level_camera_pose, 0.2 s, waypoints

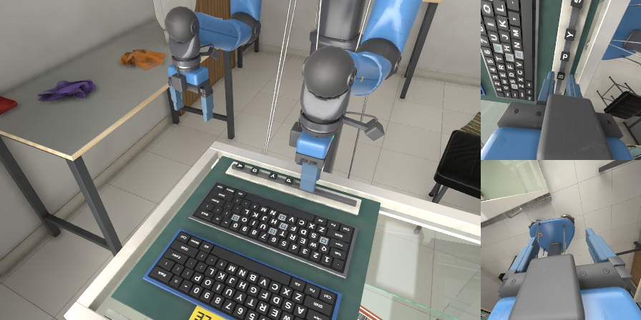R -138 468 748, -1 100 -1, -83 0 56, 94. L 127 445 452, 0 100 0, 42 0 91, 26. Base. Camera 1485, -1 66 75, 100 2 0
R465617437499600499417500556094 L532611363500600500542500591026 B500500500

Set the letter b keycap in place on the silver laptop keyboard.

R465617437500600499417500556094 L532613363500600500543500590026
